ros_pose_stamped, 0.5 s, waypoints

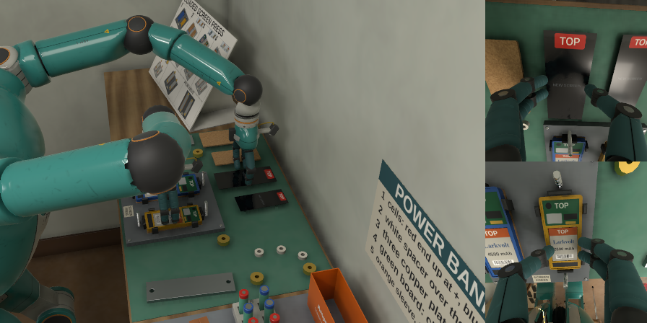R 407 -63 869, 1 0 -100, 0 -100 0, 35, tips 0 -27 145, 12 25 147, -12 25 146. L 621 71 848, -1 0 -100, 0 -100 0, 55, tips 0 37 146, 12 -35 147, -12 -35 146. Base. Camera 331 -1036 1690, 20 79 -58, 97 -24 1
right_pose: {position: {x: 0.4070, y: -0.0631, z: 0.8693}, orientation: {x: -1.000, y: -0.002, z: -0.004, w: 0.001}}
right_gripper: {position: 0.0349}
right_thumb: {thumb_x: 0.0000, thumb_y: -0.0266, thumb_z: 0.1453}
right_index: {index_x: 0.0115, index_y: 0.0254, index_z: 0.1467}
right_middle: {middle_x: -0.0115, middle_y: 0.0255, middle_z: 0.1465}
left_pose: {position: {x: 0.6214, y: 0.0708, z: 0.8483}, orientation: {x: 1.000, y: -0.001, z: -0.003, w: 0.002}}
left_gripper: {position: 0.0550}
left_thumb: {thumb_x: 0.0000, thumb_y: 0.0369, thumb_z: 0.1455}
left_index: {index_x: 0.0115, index_y: -0.0351, index_z: 0.1467}
left_middle: {middle_x: -0.0115, middle_y: -0.0353, middle_z: 0.1465}
base: {forward: 0.0000, left: 0.0000, turn_left: 0.000}

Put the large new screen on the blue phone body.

right_pose: {position: {x: 0.4608, y: -0.1019, z: 0.9039}, orientation: {x: -0.989, y: -0.145, z: -0.003, w: 0.003}}
right_gripper: {position: 0.0432}
right_thumb: {thumb_x: 0.0000, thumb_y: -0.0310, thumb_z: 0.1453}
right_index: {index_x: 0.0115, index_y: 0.0299, index_z: 0.1467}
right_middle: {middle_x: -0.0115, middle_y: 0.0297, middle_z: 0.1465}
left_pose: {position: {x: 0.6214, y: 0.0705, z: 0.8450}, orientation: {x: 1.000, y: -0.001, z: -0.003, w: 0.002}}
left_gripper: {position: 0.0319}
left_thumb: {thumb_x: 0.0000, thumb_y: 0.0298, thumb_z: 0.1456}
left_index: {index_x: 0.0115, index_y: -0.0293, index_z: 0.1467}
left_middle: {middle_x: -0.0115, middle_y: -0.0310, middle_z: 0.1466}
base: {forward: -0.0001, left: 0.0000, turn_left: 0.000}
